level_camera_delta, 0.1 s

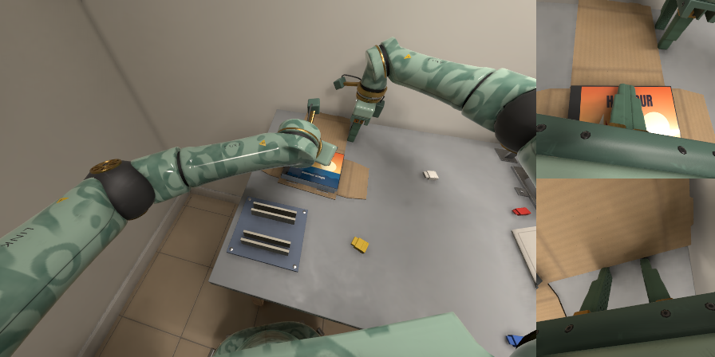R 264 416 488, 0 100 -1, 41 1 91, 40. L 136 390 394, 41 66 63, 84 -1 -54, 0. Base. Head -9 53. Camera 428, 0 80 60, 100 0 0

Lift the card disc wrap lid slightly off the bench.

R497499504496500502500 L499514501497500502501 B500500500
